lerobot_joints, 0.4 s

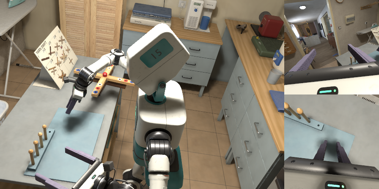R joints 92 46 -84 113 -105 85 58, 511 -173 125, 37 5 -93, 14 -99 1, 36. L joints -6 56 64 123 -77 69 -16, 417 404 406, 90 -43 -7, -44 -89 -10, 128. Torso joints 354. Base. Camera 223 953 1151, -7 -79 -61, -99 -1 13
{"right_j1.pos": 92.3, "right_j2.pos": 46.2, "right_j3.pos": -84.1, "right_j4.pos": 112.7, "right_j5.pos": -104.5, "right_j6.pos": 85.0, "right_j7.pos": 58.3, "right_grip.pos": 28, "left_j1.pos": -5.6, "left_j2.pos": 55.9, "left_j3.pos": 63.9, "left_j4.pos": 123.5, "left_j5.pos": -77.5, "left_j6.pos": 68.7, "left_j7.pos": -15.7, "left_grip.pos": 100, "t1.pos": 354.3, "forward.pos": 0.0, "left.pos": 0.0, "turn_left.pos": 0.0}

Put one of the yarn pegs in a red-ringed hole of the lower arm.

{"right_j1.pos": 90.5, "right_j2.pos": 31.4, "right_j3.pos": -84.3, "right_j4.pos": 100.9, "right_j5.pos": -106.0, "right_j6.pos": 81.2, "right_j7.pos": 50.5, "right_grip.pos": 28, "left_j1.pos": -5.6, "left_j2.pos": 55.9, "left_j3.pos": 63.8, "left_j4.pos": 123.5, "left_j5.pos": -77.4, "left_j6.pos": 68.7, "left_j7.pos": -15.8, "left_grip.pos": 100, "t1.pos": 354.3, "forward.pos": 0.0, "left.pos": 0.0, "turn_left.pos": 0.0}
